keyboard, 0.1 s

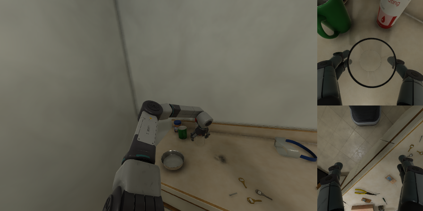R 383 302 65, 0 100 0, -28 0 96, 126, tips 0 -75 146, 12 74 147, -12 74 147. L 256 494 739, 1 87 50, 100 0 -1, 87, tips 0 51 146, 12 -52 147, -12 -53 147. Camera 551, -3 25 97, 99 13 0

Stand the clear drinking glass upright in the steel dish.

L> x13 index 0 4 0 middle 0 4 0
